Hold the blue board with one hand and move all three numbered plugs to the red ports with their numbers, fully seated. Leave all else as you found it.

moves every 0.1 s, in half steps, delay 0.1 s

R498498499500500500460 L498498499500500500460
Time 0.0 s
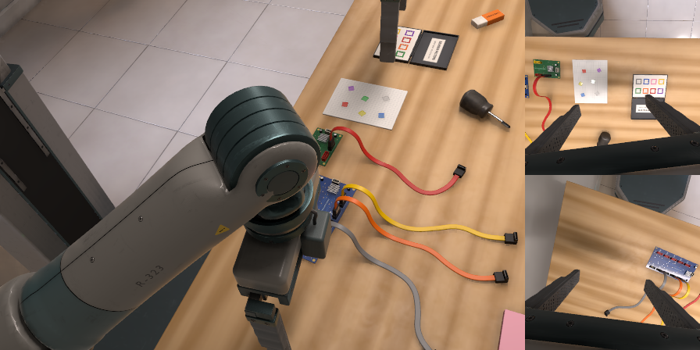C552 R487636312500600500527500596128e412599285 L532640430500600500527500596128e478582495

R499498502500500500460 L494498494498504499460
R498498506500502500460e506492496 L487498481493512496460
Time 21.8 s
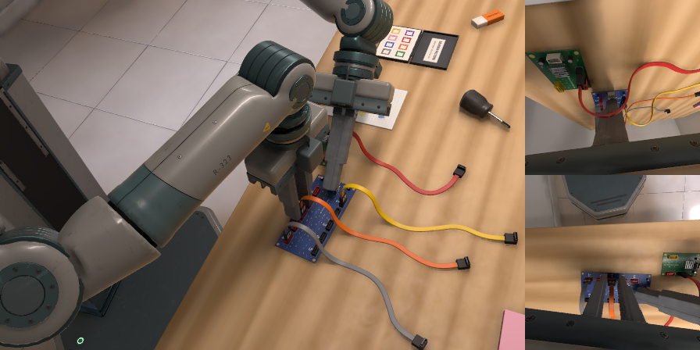C552 R487663360500600500566500576021e425601303 L500664368473565429593498463000e463605478

R503500499500566500500
R502500501500540500500
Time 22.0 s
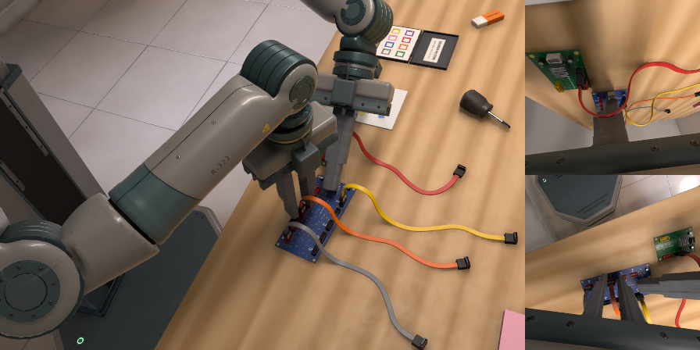C552 R488664360500600500583500555021e423605306 L500664368473565429593498463000e463605478

R503500499
hold
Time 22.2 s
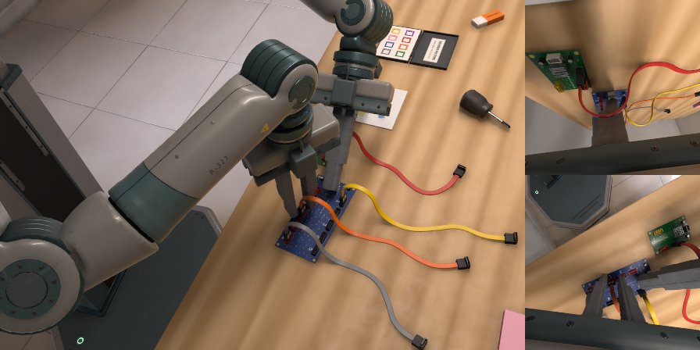C552 R488663360500600500589500546021e422606308 L500664368473565429593498463000e463605478

hold
hold
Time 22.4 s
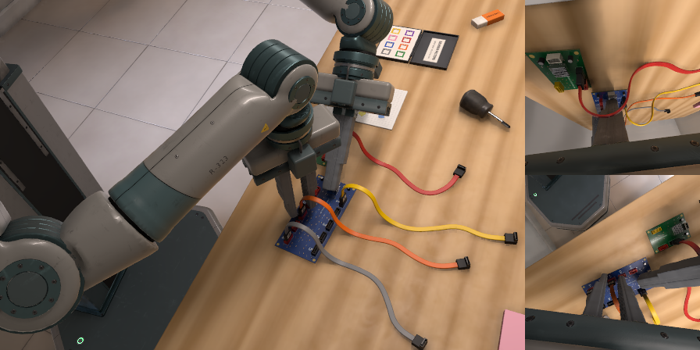C552 R488664360500600500589500545021e422606308 L500664368473565429593498463000e463605478

hold
R501500498500500500478
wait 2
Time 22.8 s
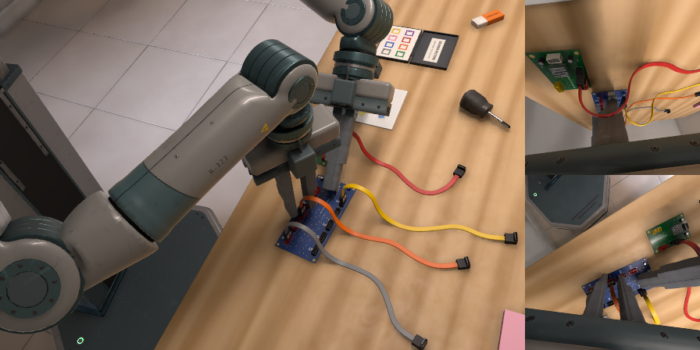C552 R488663360500600500589500545014e422606308 L500664368473565429593498463000e463605478

hold
R501500496
R498492493
R495486490
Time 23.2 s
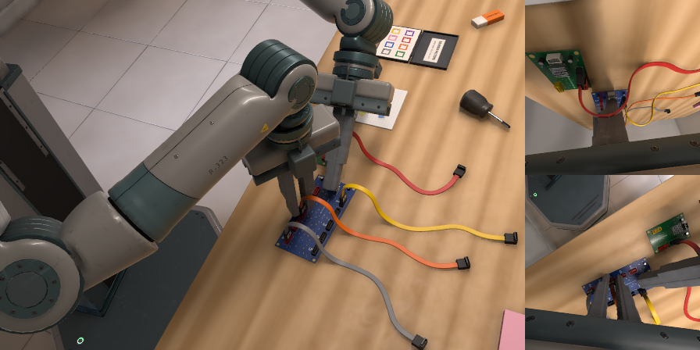C552 R488663360500600500589500545013e422606308 L500664368473565429593498463000e463605478

R490488480
R486494472501500498500e487496470
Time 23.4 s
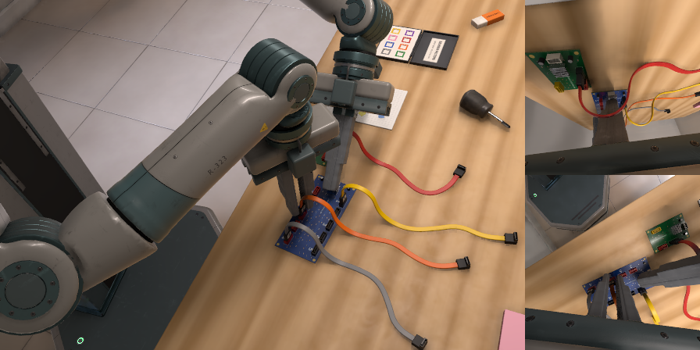C552 R488662360500600500589500545013e422606307 L500664368473565429593498463000e463605478

R486500472
R489502477
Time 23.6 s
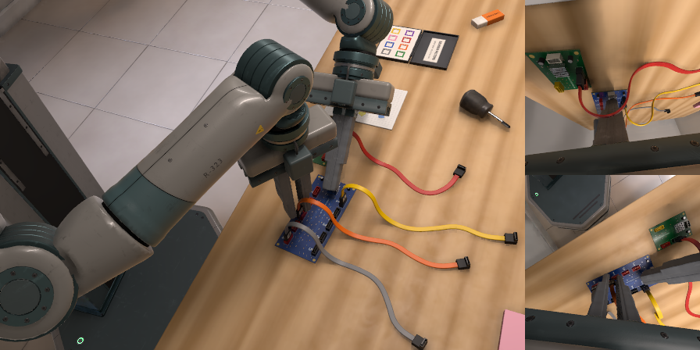C552 R486662358501600500589500545013e420606306 L500664368473565429593498463000e463605478

R492502487
hold
